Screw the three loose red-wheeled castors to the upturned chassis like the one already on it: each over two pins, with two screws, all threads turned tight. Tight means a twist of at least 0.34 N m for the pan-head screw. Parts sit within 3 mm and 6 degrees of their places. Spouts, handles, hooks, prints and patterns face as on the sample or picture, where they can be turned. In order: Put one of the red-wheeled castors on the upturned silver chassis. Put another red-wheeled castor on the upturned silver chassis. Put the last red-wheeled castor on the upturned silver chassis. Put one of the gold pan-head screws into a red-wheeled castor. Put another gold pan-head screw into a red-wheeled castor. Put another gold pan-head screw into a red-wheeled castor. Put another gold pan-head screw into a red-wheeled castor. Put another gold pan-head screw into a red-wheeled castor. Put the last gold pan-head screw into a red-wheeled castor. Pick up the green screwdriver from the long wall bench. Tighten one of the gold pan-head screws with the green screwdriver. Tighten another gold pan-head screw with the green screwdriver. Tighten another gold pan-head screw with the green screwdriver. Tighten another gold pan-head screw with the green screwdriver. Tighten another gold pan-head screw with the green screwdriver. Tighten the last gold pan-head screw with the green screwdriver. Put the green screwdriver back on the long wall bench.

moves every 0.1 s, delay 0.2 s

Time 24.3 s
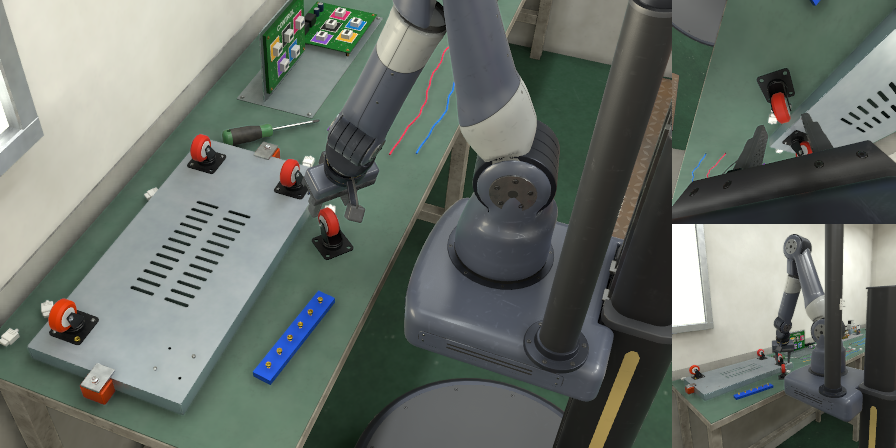C545 R498748511482592534412500452050e530613486

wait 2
R500500501
hold
R500500501
hold
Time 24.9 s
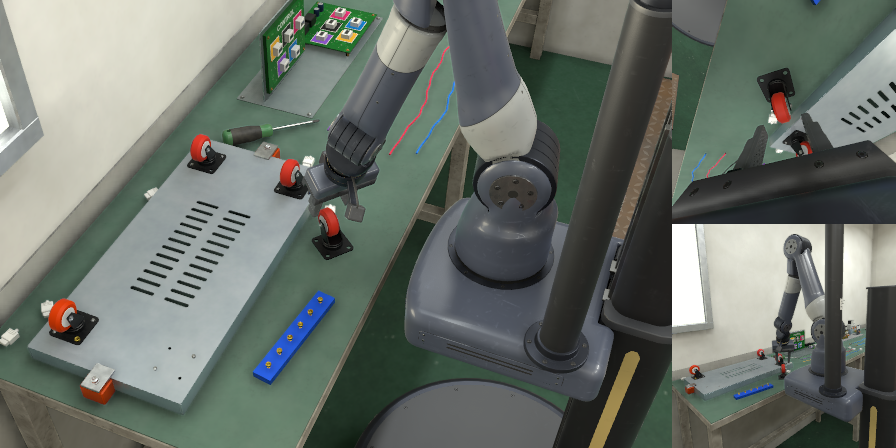C545 R498748512482592534412500453050e530613487

hold
R500509500
R501518501
R500524501
R501526500
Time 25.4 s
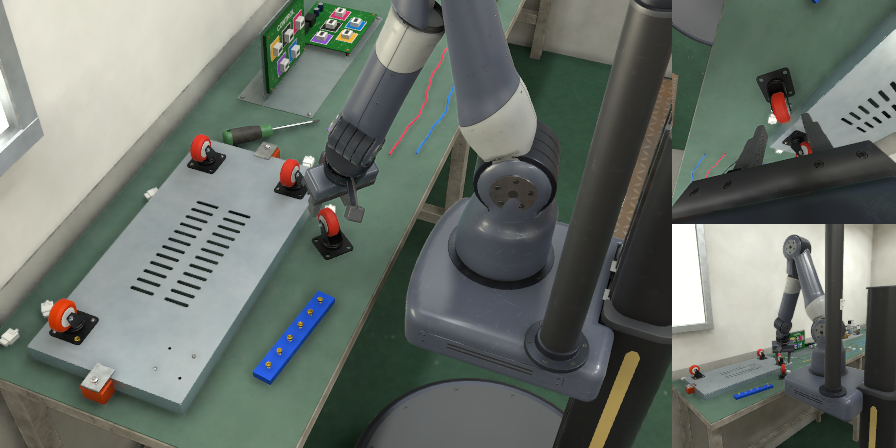C545 R498749512482592534412500453050e528614487

R501523499
R500517499
R500509500
hold
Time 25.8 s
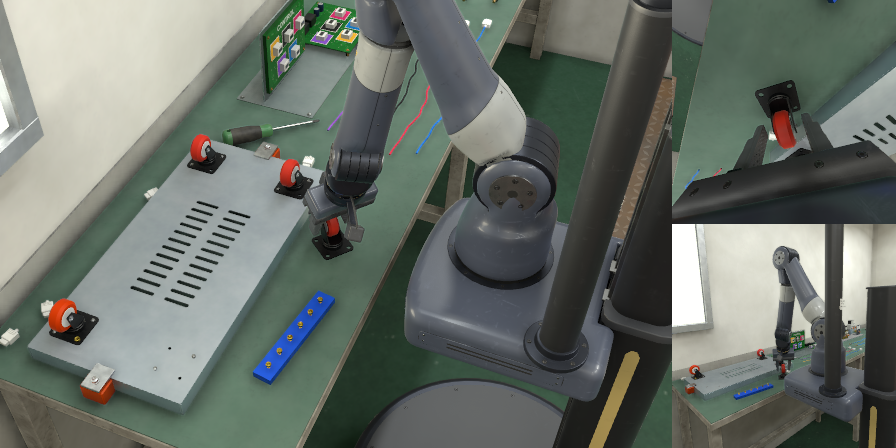C545 R498760512482592534412501452050e514622491

hold
hold
R501500500500500500460
R501500500500500500460
